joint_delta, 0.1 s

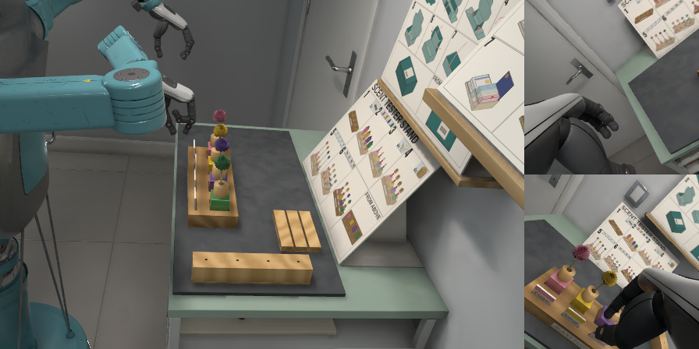R joints 108 10 -91 117 56 -102 107, 452 17 161, 13 -2 -99, 99 -7 13, 4, tips 15 33 125, 16 61 126, 6 43 74. L joints 107 87 -74 131 76 -85 53, 423 372 213, -1 0 -100, -99 -17 1, 50, tips 15 -14 124, 24 -79 125, 6 -79 125. Torso joints 269. Base. Camera 438 -1062 715, 17 84 -52, 98 -12 13

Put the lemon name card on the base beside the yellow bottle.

R574563514566612529499499t500501500i500499500m500500500 L500500500500500500501499t500500500i500500500m500501500
